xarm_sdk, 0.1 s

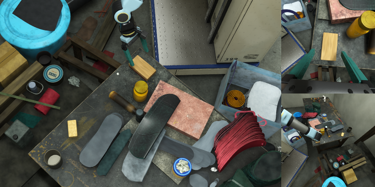R 580 -437 437, 31 30 -90, 71 -70 1, 80. Camera 1371 -569 1938, -38 8 -92, 6 100 6
arm.set_servo_cartesian([580.2, -437.3, 437.3, 179.6, -25.4, 45.6])
arm.set_gripper_position(850)

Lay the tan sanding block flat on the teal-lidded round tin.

arm.set_servo_cartesian([583.5, -435.9, 431.0, 179.6, -25.4, 45.6])
